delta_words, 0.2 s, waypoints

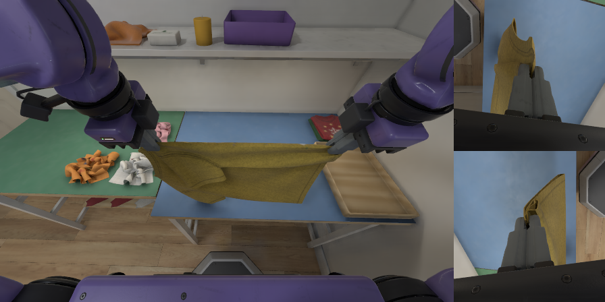R 229 236 210, 1 96 27, -2 27 -96, 4. L -158 235 218, 0 96 27, 1 -27 96, 4. Base. Head 0 50. Camera 556, 0 77 64, 100 0 0

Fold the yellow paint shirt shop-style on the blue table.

R right 2 down 42 away 46 tipnear 1 open 2 L right 2 down 42 away 46 tipnear 1 close 4 B500500499
